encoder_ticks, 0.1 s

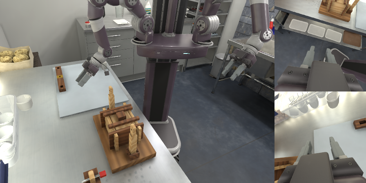R joints 64 36 37 119 -8 -62 14, 263 -539 147, 45 -63 -64, -89 -41 -22, 58. L joints 29 2 45 105 61 50 -141, 396 205 273, 31 -59 -75, -89 -46 0, 36. Torso joints 797. Base. Camera 1088 -285 673, -81 7 -58, 5 100 4
2776,2457,2466,3403,1954,1343,2210,58,2379,2072,2557,3240,2741,2612,441,36,797,0,0,2048

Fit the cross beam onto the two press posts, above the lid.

2795,2473,2435,3374,2035,1436,2285,58,2379,2072,2557,3240,2741,2612,441,36,797,0,0,2048
